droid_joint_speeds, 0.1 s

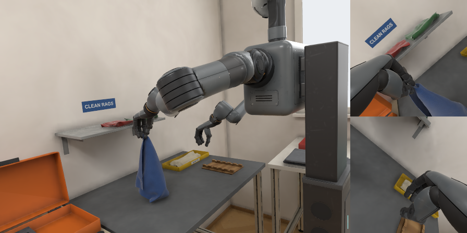R joints 54 55 -93 127 7 -74 100, 471 -58 182, 10 0 -99, 99 8 10, 24, tips 17 26 124, 25 67 124, 6 67 124, -14 67 121. L joints -3 83 -19 134 24 -47 64, 525 286 298, 24 -2 -97, -97 7 -24, 0, tips 15 -40 124, 24 -52 125, 6 -50 125, -13 -48 121. Torso joints 796. Base. Camera -295 928 502, 69 -71 -13, -72 -69 -8

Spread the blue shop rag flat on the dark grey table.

[-0.05, 0.08, 0.04, -0.05, -0.03, 0.29, 0.00, 0.75, 0.000, 0.000, 0.000, 0.000, 0.000, 0.000, 0.000, 0.000, 0.000, -0.002, 0.009, 0.000, 0.04, 0.22, 0.06, 0.05, 0.34, 0.21, -0.25, 1.00, 0.000, 0.000, 0.000, 0.000, 0.000, 0.000, 0.000, 0.000, 0.000, 0.000, 0.000, 0.000, 0.000, 0.000, 0.000, 0.00]
